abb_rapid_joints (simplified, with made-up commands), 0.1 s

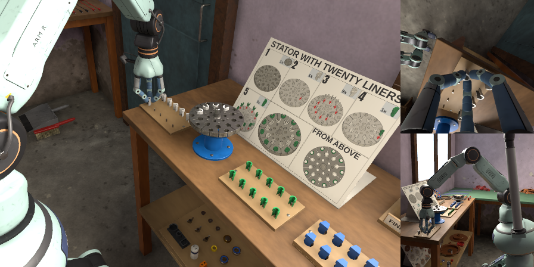R joints -32 31 94 -7 46 36, 429 285 42, 0 0 -100, 100 3 0, 9, tips 0 -11 146, 11 7 146, -11 7 146. Torso joints 200. Base. Camera 16 -510 568, 50 62 -60, 81 -59 7
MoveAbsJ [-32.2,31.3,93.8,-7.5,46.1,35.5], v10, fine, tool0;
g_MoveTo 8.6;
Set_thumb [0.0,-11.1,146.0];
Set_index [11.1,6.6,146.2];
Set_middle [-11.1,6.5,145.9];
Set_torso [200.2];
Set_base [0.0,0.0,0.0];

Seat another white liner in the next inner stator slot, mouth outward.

MoveAbsJ [-31.9,28.4,93.7,-7.0,48.9,35.1], v150, fine, tool0;
g_MoveTo 0.0;
Set_thumb [0.0,-8.5,144.9];
Set_index [8.2,4.1,144.6];
Set_middle [-8.1,4.9,144.4];
Set_base [-0.1,0.2,0.0];
